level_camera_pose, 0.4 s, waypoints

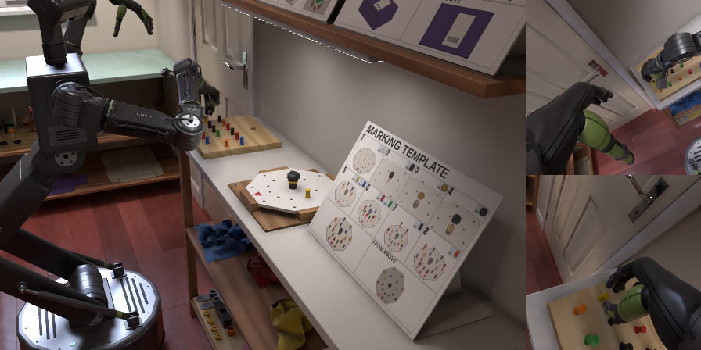R -207 623 1854, 5 100 6, 48 -8 87, 22, tips 15 28 124, 24 65 125, 6 65 125, -10 40 66, -22 39 59. L -447 342 1888, 0 100 0, -92 0 -38, 96, tips 15 12 123, 21 -106 124, 4 -106 125, -13 -107 122, -28 -104 102. Base. Camera 685, 0 42 91, 100 0 0
R448656714505600506548492587022t500500500i500500500m500500500r500500500l500500500 L388586722500600500408500462096t500500500i500500500m500500500r500500500l500500500 B500500500

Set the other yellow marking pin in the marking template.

R448659714505600506548492587013t500505500i500495500m500495500
